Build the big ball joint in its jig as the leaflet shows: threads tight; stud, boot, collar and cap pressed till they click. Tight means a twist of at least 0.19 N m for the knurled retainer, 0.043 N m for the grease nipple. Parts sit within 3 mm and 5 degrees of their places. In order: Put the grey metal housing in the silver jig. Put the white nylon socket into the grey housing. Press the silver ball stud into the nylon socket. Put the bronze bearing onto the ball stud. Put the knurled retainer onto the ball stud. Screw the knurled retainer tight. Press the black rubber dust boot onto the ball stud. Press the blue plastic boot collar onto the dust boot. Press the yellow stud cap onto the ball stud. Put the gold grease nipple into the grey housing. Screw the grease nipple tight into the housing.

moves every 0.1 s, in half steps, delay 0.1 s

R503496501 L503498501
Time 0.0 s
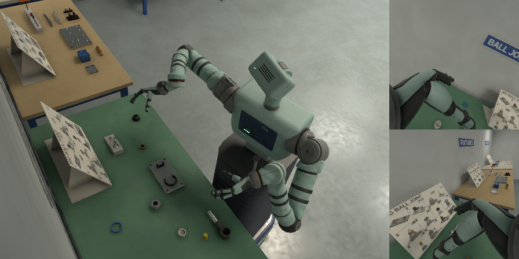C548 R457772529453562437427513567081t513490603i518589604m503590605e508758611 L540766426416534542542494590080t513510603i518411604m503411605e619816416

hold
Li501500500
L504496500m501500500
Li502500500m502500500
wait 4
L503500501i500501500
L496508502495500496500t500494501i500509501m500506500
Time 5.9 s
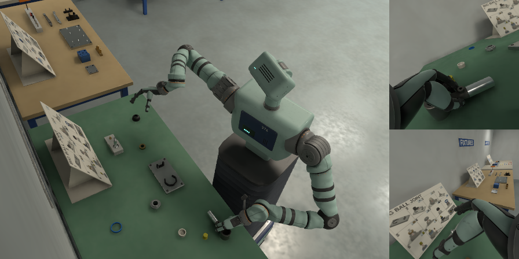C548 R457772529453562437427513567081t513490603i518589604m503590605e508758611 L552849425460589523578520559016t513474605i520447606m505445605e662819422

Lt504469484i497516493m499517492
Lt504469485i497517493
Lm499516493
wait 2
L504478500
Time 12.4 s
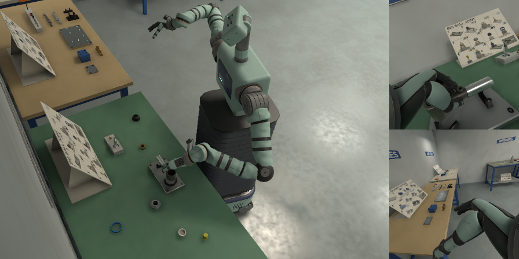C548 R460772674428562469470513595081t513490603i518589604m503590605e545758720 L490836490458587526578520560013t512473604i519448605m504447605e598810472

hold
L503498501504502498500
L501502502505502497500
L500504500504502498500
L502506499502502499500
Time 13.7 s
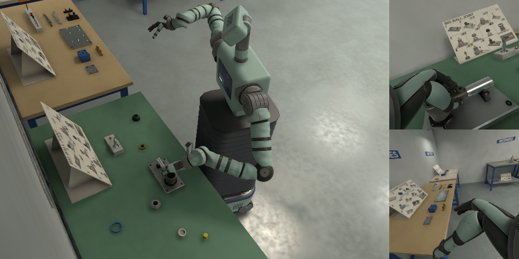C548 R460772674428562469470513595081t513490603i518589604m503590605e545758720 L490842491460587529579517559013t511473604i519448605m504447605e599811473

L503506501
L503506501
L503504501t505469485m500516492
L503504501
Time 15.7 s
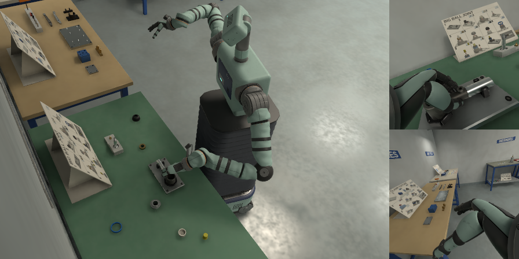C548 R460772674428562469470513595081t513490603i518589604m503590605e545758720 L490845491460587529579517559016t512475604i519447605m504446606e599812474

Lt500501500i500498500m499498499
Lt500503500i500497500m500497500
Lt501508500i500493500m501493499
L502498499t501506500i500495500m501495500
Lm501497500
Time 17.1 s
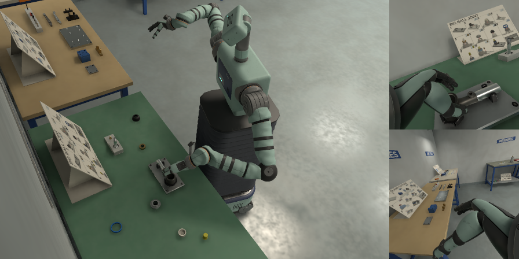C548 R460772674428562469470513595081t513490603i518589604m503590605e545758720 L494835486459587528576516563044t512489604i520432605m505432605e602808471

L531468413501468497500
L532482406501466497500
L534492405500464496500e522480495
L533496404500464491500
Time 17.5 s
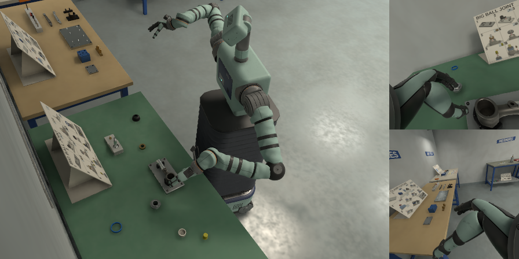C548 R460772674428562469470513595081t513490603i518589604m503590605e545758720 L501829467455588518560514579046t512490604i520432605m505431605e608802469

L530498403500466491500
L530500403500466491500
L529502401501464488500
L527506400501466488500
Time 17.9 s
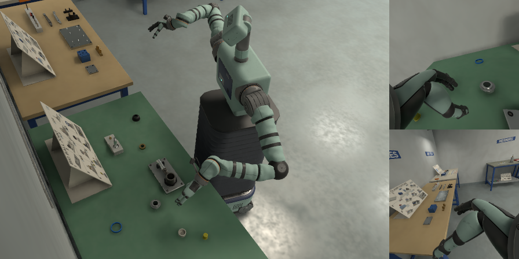C548 R460772674428562469470513595081t513490603i518589604m503590605e545758720 L508830445458590508538509592046t512490604i520432605m505431605e611798467

L525508401501466488500
L520512406502468487500
L515518413502470487500
L508522437502476490500
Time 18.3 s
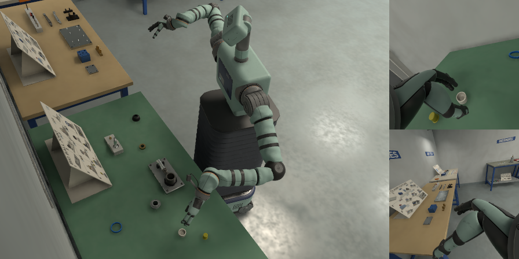C548 R460771674428562469470513595081t513490603i518589604m503590605e545758720 L513833424465594501516504599046t512490604i520432605m505431605e606796465

L502522465501484493500
L501514484498490496500
hold
hold
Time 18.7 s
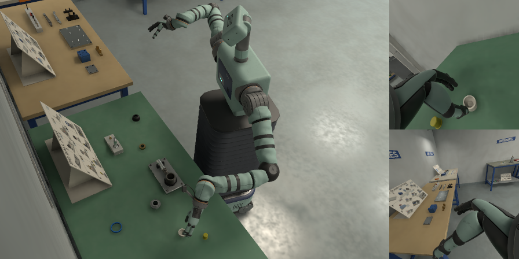C548 R460772674428562469470512595081t513490603i518589604m503590605e545758720 L514837417469595498505503600046t512490604i520432605m505431605e600798464

hold
L499518503
L495538503e491512505
L492542502
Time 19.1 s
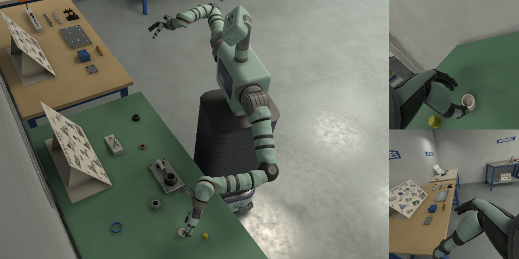C548 R460772674428562469470513595081t513490603i518589604m503590605e545758720 L513840417469595498505504600046t512490604i520432605m505431605e600799465

L494538501
L494530501
L494522501
L498510501
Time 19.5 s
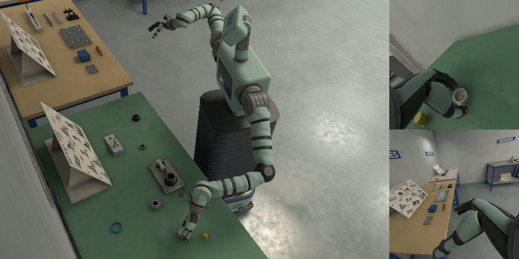C548 R460772674428562469470513595081t513490603i518589604m503590605e545758720 L511848417469595498505504600046t512490604i520432605m505431605e597802466

hold
hold
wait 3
L501494502
hold
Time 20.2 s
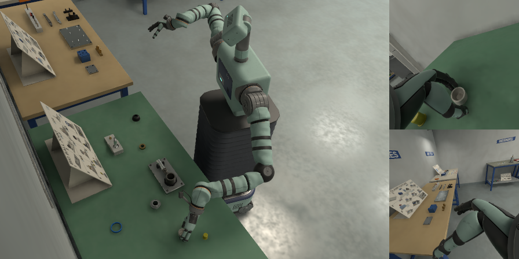C548 R460772674428562469470513595081t513490603i518589604m503590605e545758720 L511850417469595498505504600046t512490604i520432605m505431605e596803467

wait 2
Lt501494500i500505500m500505500
hold
Lm500505500
Lt500496500i500505500m500505500
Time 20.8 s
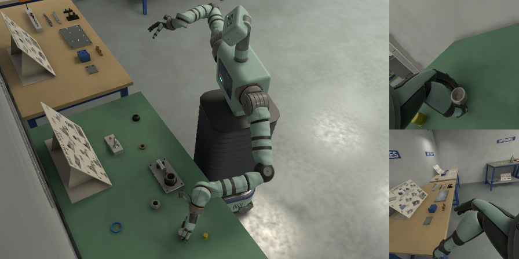C548 R460772674428562469470513595081t513490603i518589604m503590605e545758720 L511849417469595498505504600039t513486604i520435605m505435605e596803467

Lt500496500i500505500m500505500
Li500505500m500505500
Lt500496500i500505500m500505500
Lt499500500i500501500m500501500
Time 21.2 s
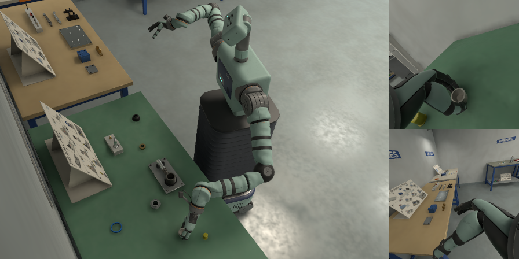C548 R460772674428562469470513595081t513490603i518589604m503590605e545758720 L511849417469595498505504600030t513483605i520440605m505440606e596803467

Lt500494499i500502499m500502499
Lt501487497i500505499m500505498
Lt502483496i499507498m500507497
Li499507498m500507497
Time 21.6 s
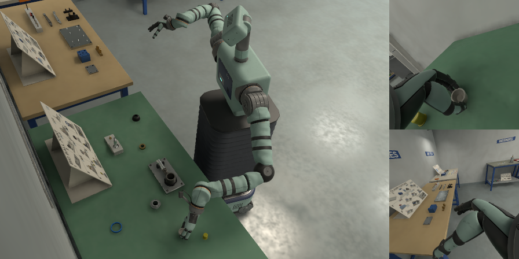C548 R460772674428562469470513595081t513490603i518589604m503590605e545758720 L511849417469595498505504600028t513482604i520441605m505441605e596803467

Lt501484496i499509498m500509497
hold
hold
L502478504
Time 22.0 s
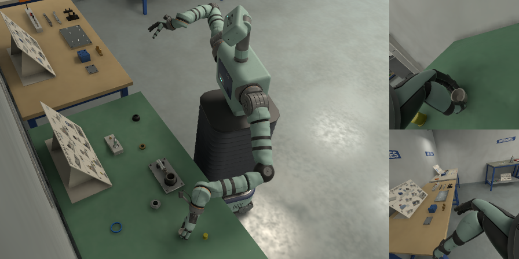C548 R460772674428562469470513595081t513490603i518589604m503590605e545758720 L511849417469595498505504600026t513481604i520442605m505442605e596803467

L499458512
L494452539501502502500
L488454567502504504500
L485458583501506502500
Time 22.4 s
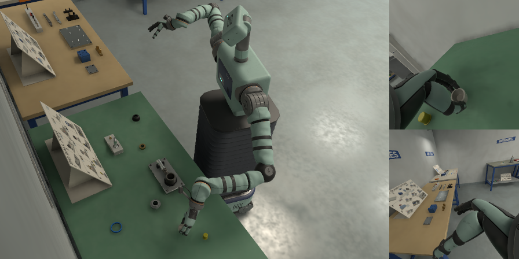C548 R460771674428562469470512595081t513490603i518589604m503590605e545758720 L510843421469595498505504600026t513481604i520442605m505442605e598802466

L481460589501506502500e496508505
L479468593500506500500e487512505
L480474594500506500500
L480478594502506499500
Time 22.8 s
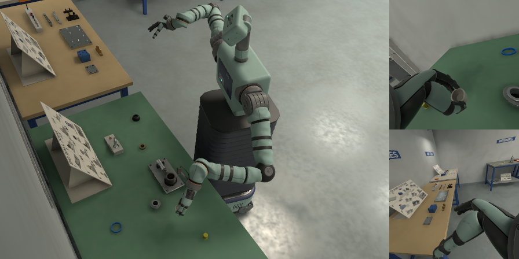C548 R460772674428562469470512595081t513490603i518589604m503590605e545758720 L506835440468595499509504599026t513481604i520442605m505442605e597804467

L478480595501506497500
L479484597
L481488596502504499500e453536531
L481494593502504499500e452536534
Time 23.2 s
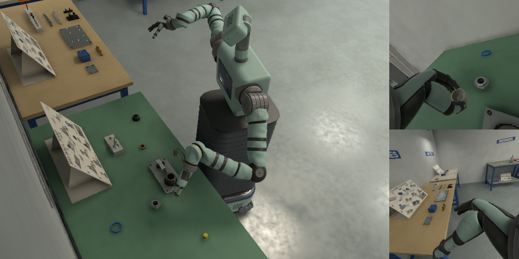C548 R460772674428562469470512595081t513490603i518589604m503590605e545758720 L501831461468595500513504599026t513481604i520442605m505442605e589811472

L482498586499504498500e453538540
L488504563e467530536
L494508539502502499500
L499506519
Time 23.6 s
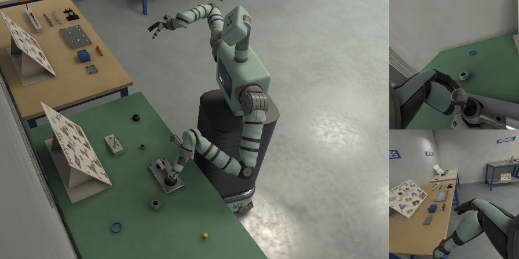C548 R460772674428562469470513595081t513490603i518589604m503590605e545758720 L497831479469595500515505599026t513481604i520442605m505442605e580819480

hold
hold
L502498499
hold
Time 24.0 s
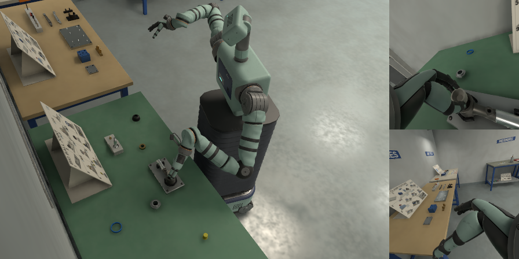C548 R460772674428562469470513595081t513490603i518589604m503590605e545758720 L496832481470595502516504599026t513481604i520442605m505442605e579820481

hold
L502508499t502483496m500508498
L502516499501502497500
L502514499
L502510499502500499500
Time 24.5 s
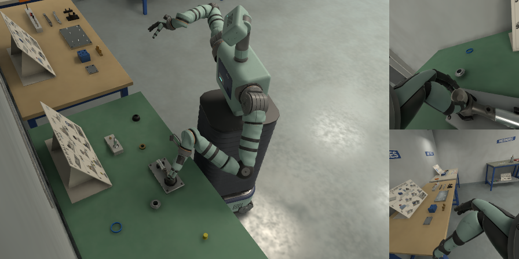C548 R460772674428562469470513595081t513490603i518589604m503590605e545758720 L496834482471596502517503599026t513481604i520442605m506442605e579820481

L503508501
L503508501
hold
hold
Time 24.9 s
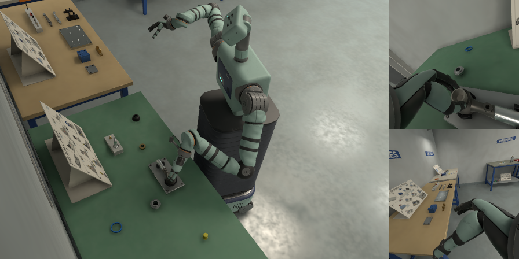C548 R460772674428562469470513595081t513490603i518589604m503590605e545758720 L496836482471596502517503599026t513481604i520442605m506442605e580820481

hold
L502498499500500500500
hold
hold
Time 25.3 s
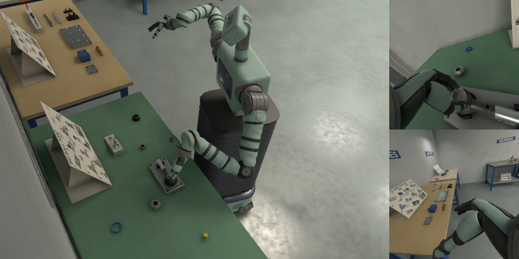C548 R460772674428562469470513595081t513490603i518589604m503590605e545758720 L496836482471596502517503599026t514481604i520442605m506442605e580820481

hold
L502498499
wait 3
Lt502484496m499507498
Lt501492498i499504499m500504499
Lt499500500i500499500m501500500
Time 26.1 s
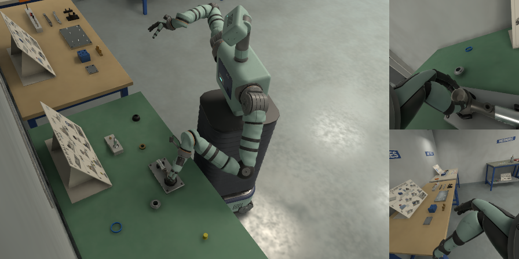C548 R460772674428562469470513595081t513490603i518589604m503590605e545758720 L496836482471596502517503599026t514481604i520442605m506442605e580820481

Lt500501500m500499500
Lt500501500i500498500m500498500
Lt500502500i500498500m500497500
Lt500503500i500497500m500496500
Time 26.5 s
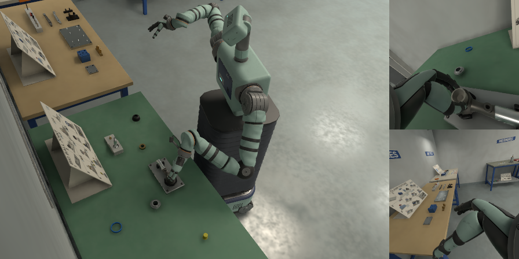C548 R460772674428562469470513595081t513490603i518589604m503590605e545758720 L496836482471596502517503599030t514483605i520440605m506441605e580820481

Lt499506500i500494500m500492500
Lt499504500m499491500
Lm499494500
Lm500499500
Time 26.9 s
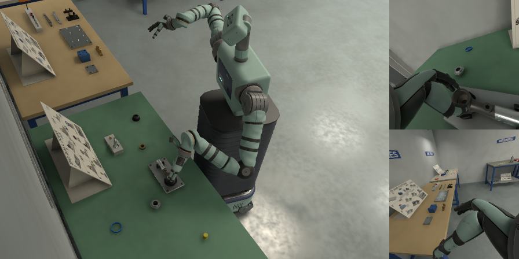C548 R460772674428562469470513595081t513490603i518589604m503590605e545758720 L496836482471596502517503599041t513488605i520435605m506434605e580820481

hold
Lm500502500
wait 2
L501480502501500502500
L492462506502502504500t500497500i500503500m500502500
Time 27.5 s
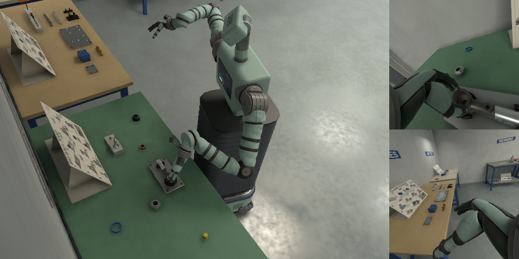C548 R460772674428562469470513595081t513490603i518589604m503590605e545758720 L496836482471596502517503599042t513489605i520434605m505433605e580820481

L468460526502504508500t500495500i500505500m500505500
L445464542501504515500t500495500i500505500e444504518
L430474552502504521500t500498500i500501500m500502500e442496515
L426484557505504522500t500495500i500502500m500502500e443492512
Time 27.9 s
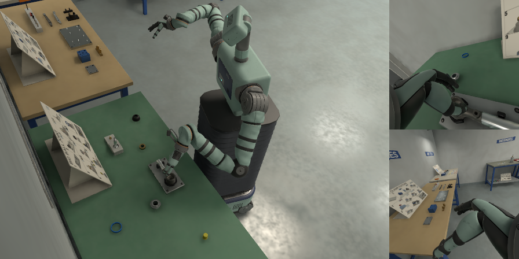C548 R460772674428562469470513595081t513490603i518589604m503590605e545758720 L489829487465594504519503598035t513485605i520438605m505437605e572821484

L423488556505510522500t500498500i500501500
L421492555506514520500t500496500i500503500m500502500
L420492554505520513500t499500500i500501500m500501500
L419492552504524507500t500501500e438468503
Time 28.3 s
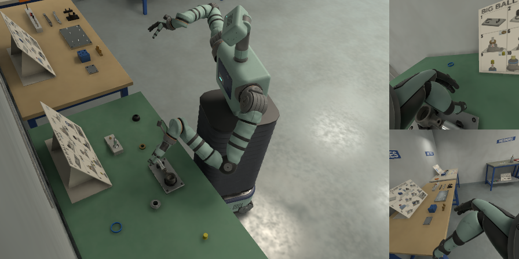C548 R460772674428562469470513595081t513490603i518589604m503590605e545758720 L470826499452587509524503597030t513482605i520440605m505439605e559819487

L417490553504524503500t500501500i500499500e434464508
L418488554504524498500e431462518
L419490556500524496500e430462526
L421492555500522496500e430460530
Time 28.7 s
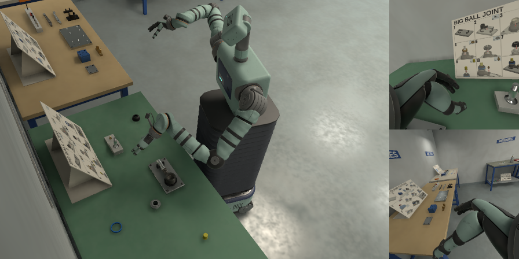C548 R460772674428562469470513595081t513490603i518589604m503590605e545758720 L451825511453586519541502591030t513482605i520440605m505440605e544811490

L421494553500520496500
L429498549500518496500
L447506537501514497500
L469512523500510500500
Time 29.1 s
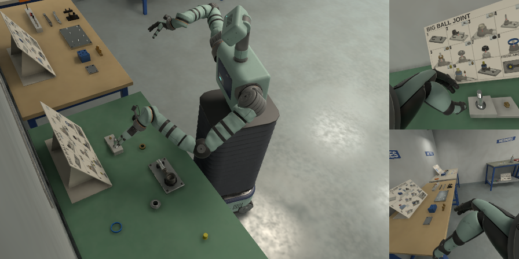C548 R460772674428562469470513595081t513490603i518589604m503590605e545758720 L433825523461588525554500584030t513482605i520439605m505440605e529803498

L487506509
hold
hold
hold
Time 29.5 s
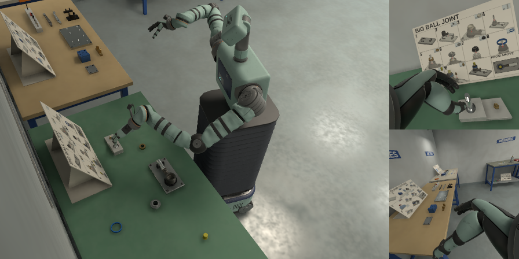C548 R460772674428562469470513595081t513490603i518589604m503590605e546758721 L429826527462588527558500582030t513482605i520439605m505440605e526801501

hold
hold
L503498496
L503500496
hold
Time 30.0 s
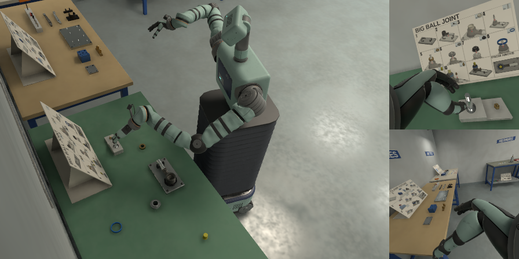C548 R460772674428562469470513595081t513490603i518589604m503590605e546758721 L429827526462588527558500582030t513482605i520439605m505440605e526801501

hold
hold
L496514505
L489534510
L489538510
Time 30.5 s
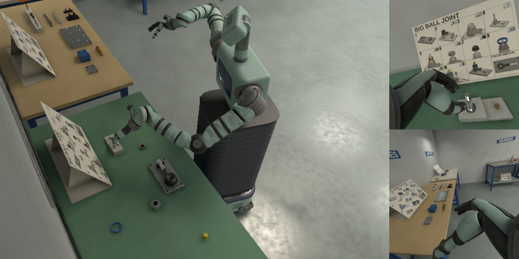C548 R460772674428562469470513595081t513490603i518589604m503590605e546758721 L428829527462588527558500582030t513482605i520439605m505440605e525801501

L489536510
L492530506
L496520505
L498508501
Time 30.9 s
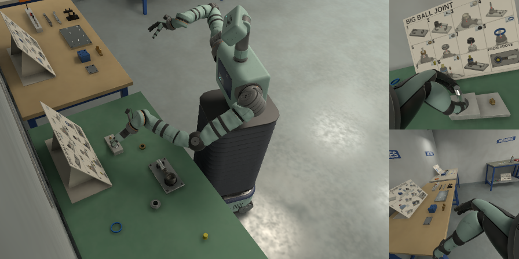C548 R460772674428562469470513595081t513490603i518589604m503590605e545758720 L425837529462588527558500582030t513482605i520439605m505440605e524802506

L502500499
hold
hold
L502496499
L501494497t500497500i500503500m500502500
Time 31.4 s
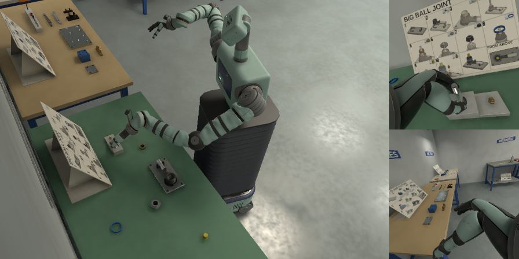C548 R460772674428562469470513595081t513490603i518589604m503590605e546758721 L425839529462588527558500582030t513482605i520439605m505440605e524802506

Lt500494500i500505500m500504500
Li500505500m500504500
L502496499t500495500i500505500m500504500
Lt500495500i500505500m500504500
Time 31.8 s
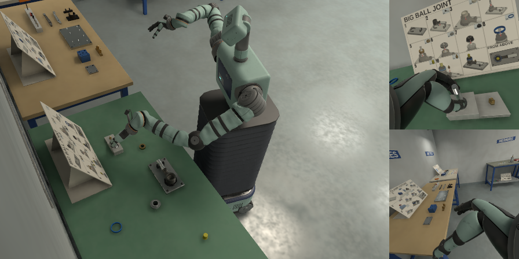C548 R460772674428562469470513595081t513490603i518589604m503590605e546758721 L425838529462588527558500582021t513477605i520444605m505443605e524802506

Lt500495500i500505500m500504500
Lt500495500i500505500m500504500
Lt500495500i500506500m500505500
Lt500500499i500504500m500505500
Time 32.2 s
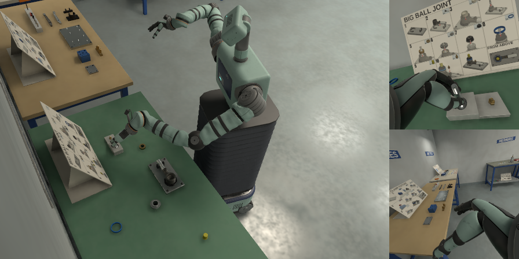C548 R460772674428562469470513595081t513490603i518589604m503590605e546758721 L425838529462588527558500582011t513473605i520449606m505448605e524802506

Lt500495498i499502499m500501499
Lt501488496i499504498m500503498
Lt502481494i498507497m500505497
Lt502481493i498509497m500507497
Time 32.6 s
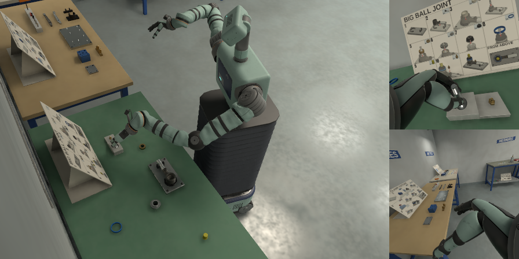C548 R460772674428562469470513595081t513490603i518589604m503590605e545758720 L424838529462588527558500582009t513472604i520451605m505449605e524802506

hold
Lt502483494
Lm499508496
hold
L502492499
L504476498e495488494
